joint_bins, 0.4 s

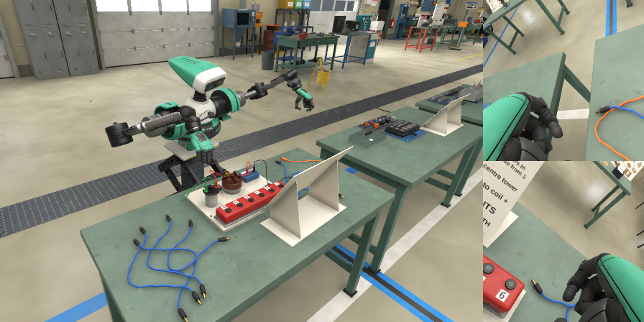R joints 139 83 -102 121 -98 85 -135, 461 -328 291, -2 0 -100, 99 -14 -2, 10, tips 17 29 106, 18 64 108, 7 44 74, -10 40 66, -22 39 59. L joints 54 93 -13 110 79 -91 39, 449 457 323, 0 -1 -100, -92 -39 0, 16, tips 18 -25 106, 17 -68 108, 6 -44 74, -10 -40 66, -21 -39 60. Torso joints 213. Base. Camera 1280 -1080 917, -56 67 -48, 75 66 4

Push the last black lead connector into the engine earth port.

128 128 128 128 128 128 129 26 128 128 128 128 128 128 128 128 128 128 128 128 128 128 128 128 131 127 128 130 131 128 42 128 128 128 128 128 128 128 128 128 128 128 128 128 128 128 128 143 136 97
